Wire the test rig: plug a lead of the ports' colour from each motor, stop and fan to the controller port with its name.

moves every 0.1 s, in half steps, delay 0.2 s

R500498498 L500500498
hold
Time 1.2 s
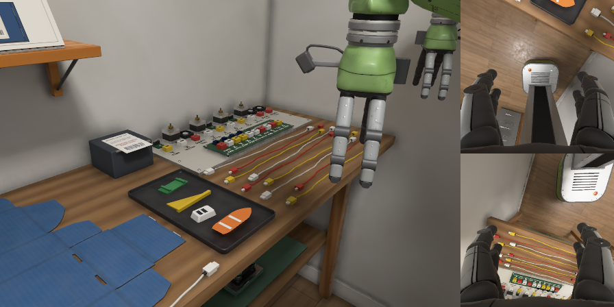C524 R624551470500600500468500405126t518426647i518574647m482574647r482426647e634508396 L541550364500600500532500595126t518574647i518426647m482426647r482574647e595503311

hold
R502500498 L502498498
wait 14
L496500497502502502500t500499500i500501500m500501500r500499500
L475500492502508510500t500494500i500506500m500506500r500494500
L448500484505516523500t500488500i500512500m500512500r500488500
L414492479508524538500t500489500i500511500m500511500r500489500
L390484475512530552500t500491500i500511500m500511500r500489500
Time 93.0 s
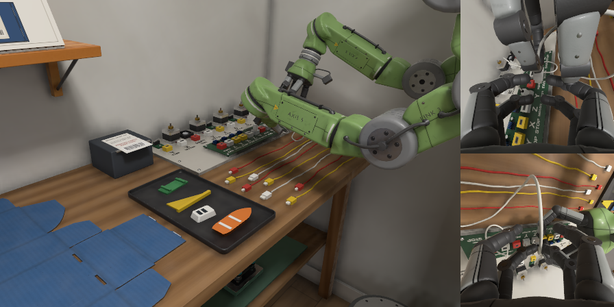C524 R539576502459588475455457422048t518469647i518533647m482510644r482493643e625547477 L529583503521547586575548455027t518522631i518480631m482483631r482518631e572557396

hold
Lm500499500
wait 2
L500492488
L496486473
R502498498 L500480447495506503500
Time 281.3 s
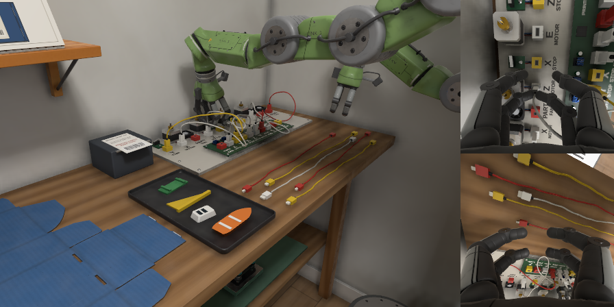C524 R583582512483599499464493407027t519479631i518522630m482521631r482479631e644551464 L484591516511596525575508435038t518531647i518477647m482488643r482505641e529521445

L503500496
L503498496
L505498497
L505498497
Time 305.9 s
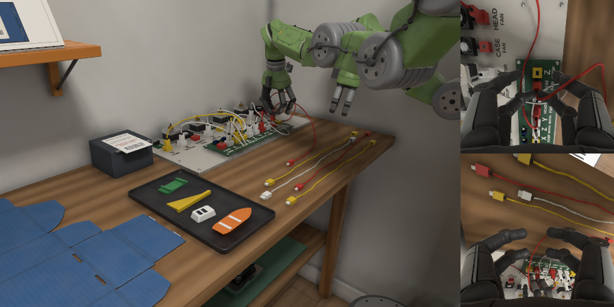C524 R583583513484599499464493407027t518478630i518521631m482521630r482479630e642557466 L537587535510598517575504434048t518531647i518467647m482491643r482507643e558524451

hold
L500502498
L502512498
L503522496
L505528495
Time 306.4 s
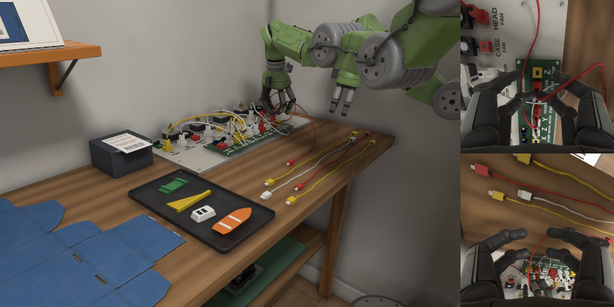C524 R583583513484599499464493407027t518478630i518521631m482521630r482479630e642557466 L537587535510598517575504434048t518531647i518467647m482491643r482507643e558524451

L507534495
L507536495498500498500
L509532495
L509534495
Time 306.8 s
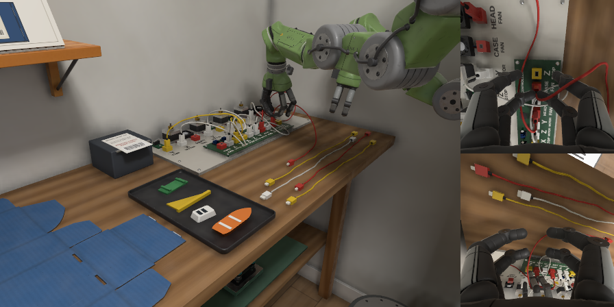C524 R583582512484599499464493407027t518478630i518521631m482521630r482479630e642557466 L538589534509598518575505434048t518531647i518467647m482490642r482506642e558525451

hold
L507532495
R500500502
L507530495
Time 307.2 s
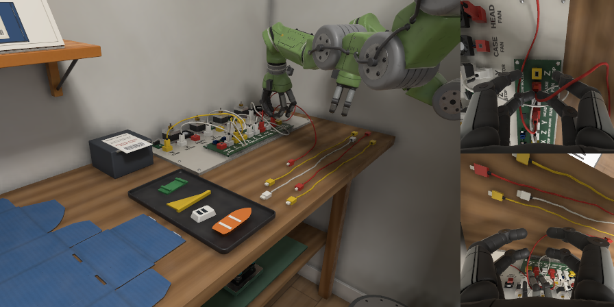C524 R583582512484599499464493407027t518478630i518521631m482521630r482479630e642557466 L538590534508598518575506434048t518531647i518467647m482490642r482506641e558525451

L505518497
L500506498
L500500498
L500496498
L503496496
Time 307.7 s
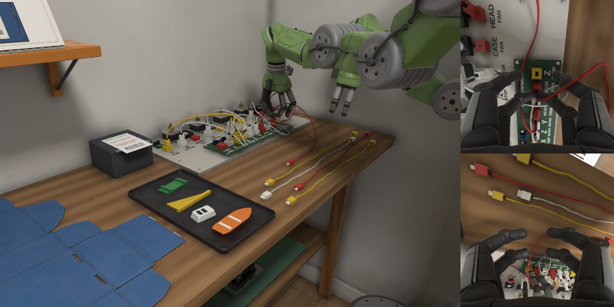C524 R582583513484599499464493407027t518478630i518521631m482521630r482479630e642557466 L537589534509598517575504434048t518531647i518467647m482491642r482507642e558524451

hold
hold
hold
L502496498t500500494i500498487m500485490r500517491
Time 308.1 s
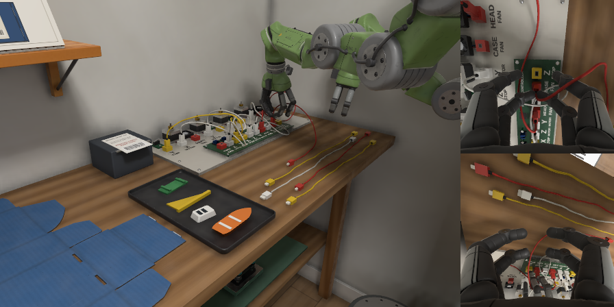C524 R583583513484599499464493407027t518478630i518521631m482521630r482479630e642557466 L538589534510598517575504434048t518531647i518467647m482490643r482506642e558524451

L502494498t500508494i500492495m500460494r500545494
L503484496t500515501i500486503m500449499r500557498
L503478492t500514504i500487507m500470507r500532507
L500460484497498504500m500494507r500506507e503494496
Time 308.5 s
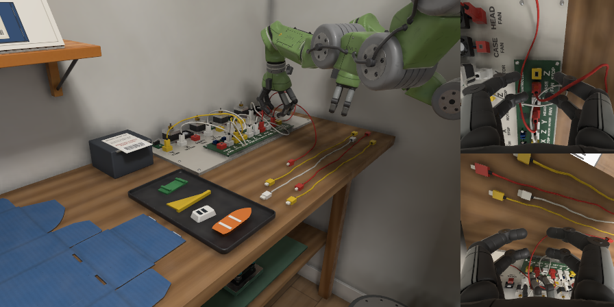C524 R583583513484599499464493407027t518478630i518521631m482521630r482479630e642557466 L538588534510598517575504434063t518539643i518460643m482458639r482543639e558524451

L498440475493498505500m500506505r500492506e505494495
L493426467489500508500m500506503e505484495
L490416460486500512500e505466497
Re500502502 L489412456484500512500e505458497
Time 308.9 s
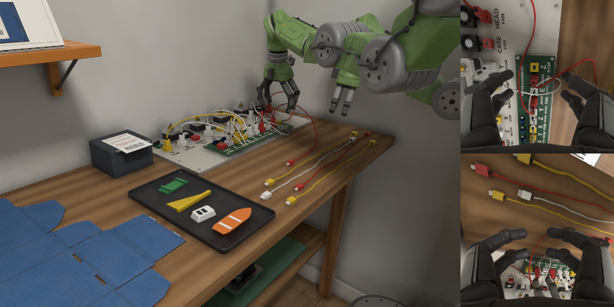C524 R583583513484599499464493407027t518478630i518521631m482521630r482479630e642557466 L537577530506599514575504434078t518547646i518453646m482451646r482549646e559522449

L490414458486500510500m500501500
L493424467489500508500
L498438475491500507500e504466503
L500462486
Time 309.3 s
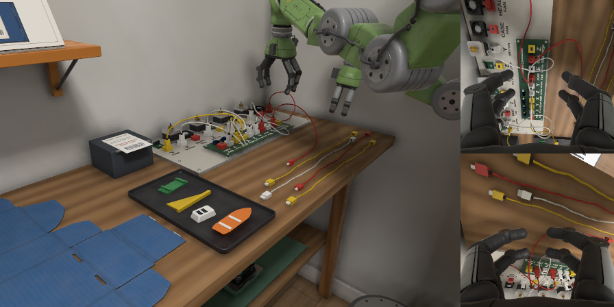C524 R583583513483599499464493407027t518478630i518521631m482521630r482479630e642557466 L535560522499600505575504434078t518547646i518453646m482453646r482547647e560514447

L501486492
hold
hold
L500498498
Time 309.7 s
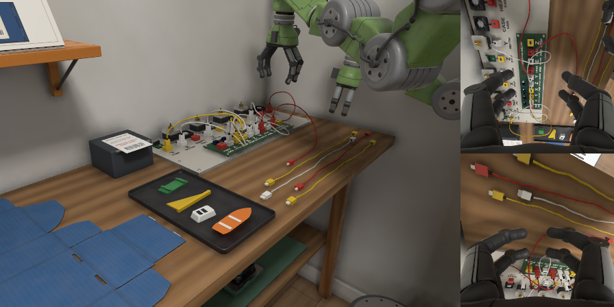C524 R583583513484599499464493407027t518478630i518521631m482521630r482479630e642557466 L535555520497600503575504434078t518547646i518453646m482453646r482547647e561512448

hold
L496498485t500495497i500506496m500506496r500494496
L489498466503500505500t500490492i500512489m500512489r500489489
L481498438507500507500t500488487i500513485m500514485r500487485
L471494411509500509500t500488488i500511489m500511489r500488489
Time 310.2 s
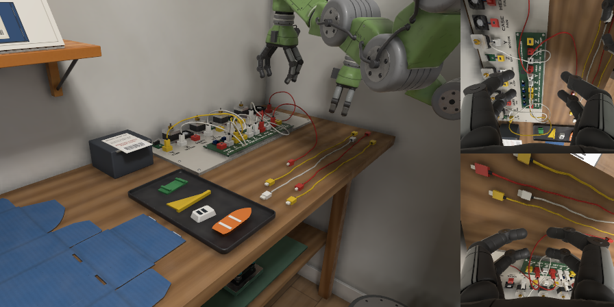C524 R583583513484599499464493407027t518478630i518521631m482521630r482479630e642557466 L534555519497600503575504434070t518544644i518457644m482457644r482543644e561512447

L466494394510500512500t500491492i500510494m500510494r500489494
L466496392508500513500i500510498m500510498r500490498e513556415
L470504392504500513500t500497499i500506499m500506499r500494499
L476516395500500510500t500496500i500505500m500505500r500495500
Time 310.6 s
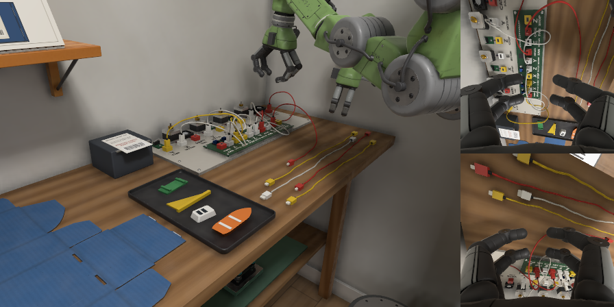C524 R583583512484599499464493407027t518478630i518521631m482521630r482479630e642557466 L527554498488599511574517435038t518528631i518474631m482474631r482526631e564523427

L492534404493500509500t500495500i500503500m500503500
L514560419481498507500t500497500i500501500m500501500r500499500
L528578434471498504500t500493497i500508496m500508496r500492496
L537586441467498501500t500499500i500501500m500501500r500499500
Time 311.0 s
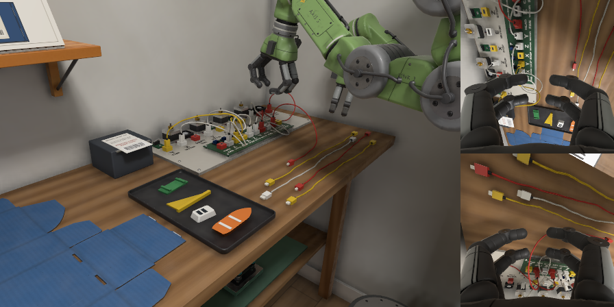C524 R583583512484599499464493407027t518478630i518521631m482521630r482479630e642557466 L525561479481598508573519434029t518524631i518479630m482479630r482521631e569533412

L539588445467498501500t500498500i500504499m500504499r500495499
L538588447471498502500t500492497i500512495m500512495r500488495
L536588451475500502500t500499501i500498501m500498501r500502501
L531588458482500501500
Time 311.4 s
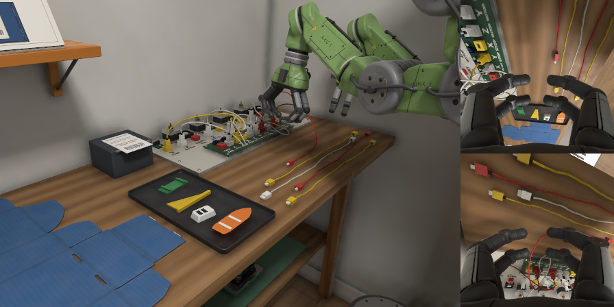C524 R583583513484599499464493407027t518478630i518521631m482521630r482479630e642557466 L532579467480597486573506432017t518518629i518485628m482486628r482514628e573538406

L518570472490500500500
L508542487
L503518496
L502506498
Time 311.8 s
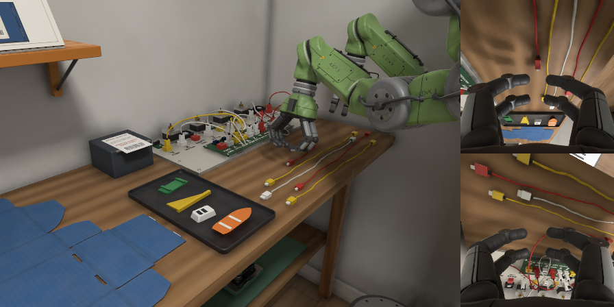C524 R582583512484599499464493407027t518478630i518521631m482521630r482479630e642557466 L537594460479595477573500432023t518520631i518481630m482481630r482519630e576544403

Le499520506
Le497520506
hold
hold
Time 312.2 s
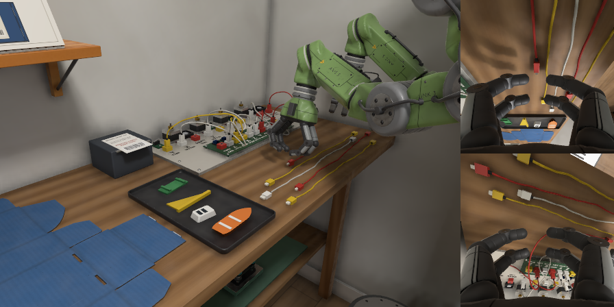C524 R583583512484599499464493407027t518478630i518521631m482521630r482479630e642557466 L537595460479595477573500432024t518520631i518480630m482480630r482519630e576546403

hold
L492520497500498500500
Re500498500 L487538494500496500500e495526503
L489538494
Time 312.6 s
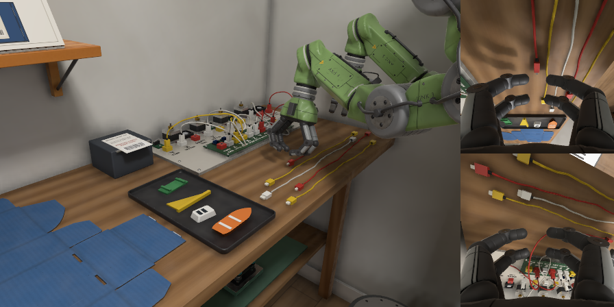C524 R583583512484599499464493407027t518478630i518521631m482521630r482479630e642557466 L536596460479595477574500432024t518520631i518480630m482480630r482519630e576547403

L496526499
L498514502500500500500
L495506503
L493502505
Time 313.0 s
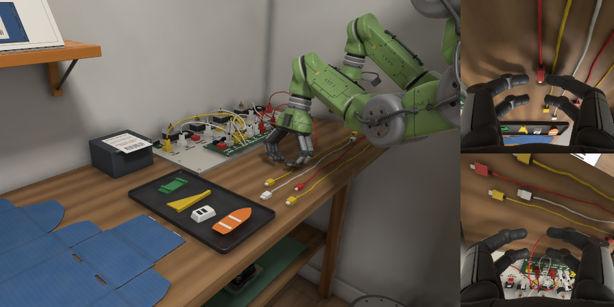C524 R582583513484599499464493407027t518478630i518521631m482521630r482479630e642557466 L534603460480595476575500433024t518520631i518480630m482480630r482520630e575551403

L493502505
L498504502
L500506498
hold
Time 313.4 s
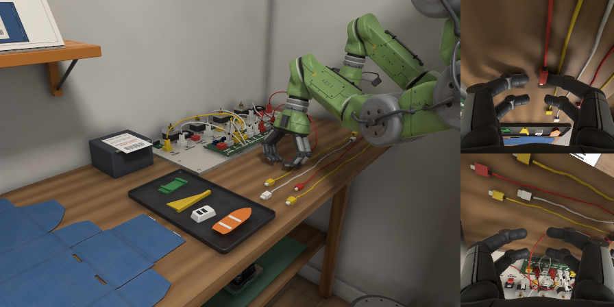C524 R582583513484599499464493407027t518478630i518521631m482521630r482479630e642557466 L533603461480595476575499434024t518520631i518480630m482480630r482520630e574551405

hold
hold
Lt500497500i500502500m500502500r500497500
Lt500495500i500504500m500504500r500495500
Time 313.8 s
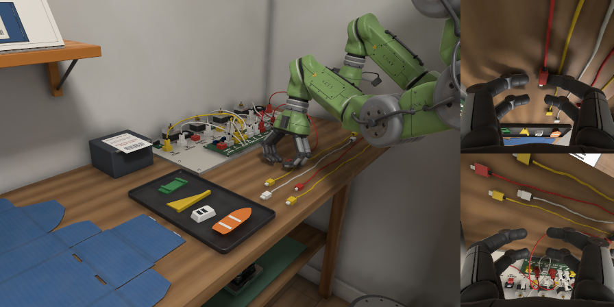C524 R583583512484599499464493407027t518478630i518521631m482521630r482479630e642557466 L533604461480595477575500433024t518520630i518480630m482480630r482520630e574551405

Lm500504500
Lt500497501i500504501m500504501r500495500
Lt500498501i500504501m500504501r500495500
L500500498t500498501i500504501m500505500r500495500
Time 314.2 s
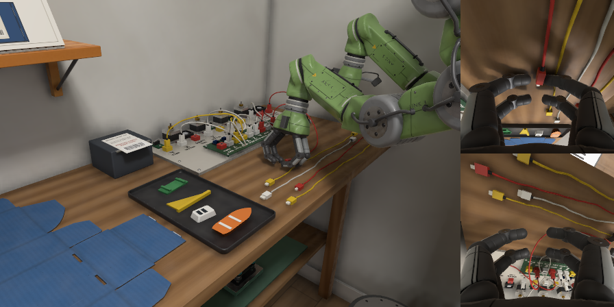C524 R582583513484599499464493407027t518478630i518521631m482521630r482479630e642557466 L533604461480595477575500433015t518515630i518484630m482484630r482515630e574551405

Lt500497500i500504500m500505499r500495500
Lt500497500i500505500m500505500r500495500
Lt500496500i500505500m500505500r500495500
Lt500502500i500499500m500505500r500495500
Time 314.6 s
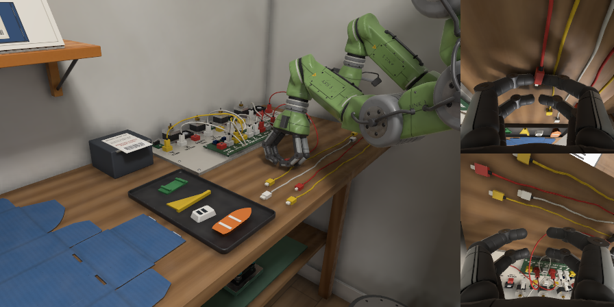C524 R583583513484599499464493407027t518478630i518521631m482521630r482479630e642557466 L533603461480595477575500433008t518512630i518488630m482490630r482509631e574551405

L502502498i500499500m500505500r500495500
Lm500506500r500495500
Lm500506499r500494499
Lt500499500m500503498r500497498
